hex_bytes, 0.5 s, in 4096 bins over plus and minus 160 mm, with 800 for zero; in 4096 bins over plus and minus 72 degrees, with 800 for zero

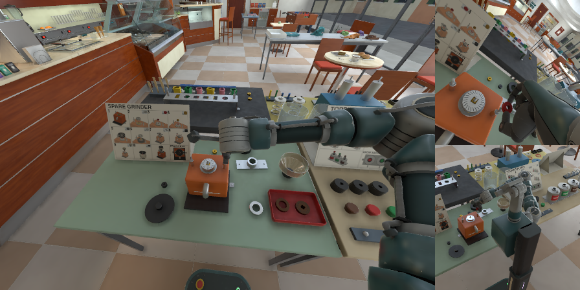R 31 421 348, 0 100 -1, 9 1 100, 10, tips 17 30 106, 18 65 107, 6 45 63, -10 43 56, -22 42 51. Base. Head 6 46. Camera 635, 0 72 69, 100 0 0

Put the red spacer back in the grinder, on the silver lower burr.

AE17F6924800800800FFF800800800800800800800800800800800800800800800800800800800800
